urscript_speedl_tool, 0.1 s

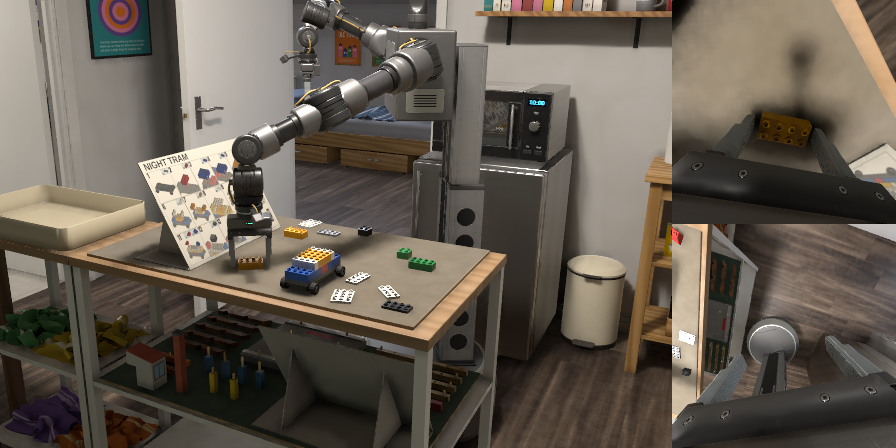R -100 286 2477, 0 100 0, -3 0 100, 110. L -217 608 1664, 0 100 0, -99 0 -14, 79. Base. Camera 637, 0 29 96, 100 0 0

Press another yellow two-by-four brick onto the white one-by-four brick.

speedl(in_tool([0.000, 0.000, 0.000, 0.00, 0.00, 0.00]), a=5) # right
rq_move(0) # right
speedl(in_tool([0.000, 0.000, 0.000, 0.00, 0.00, 0.00]), a=5) # left
rq_move(133) # left
set_base([0.000, 0.000, 0.00])
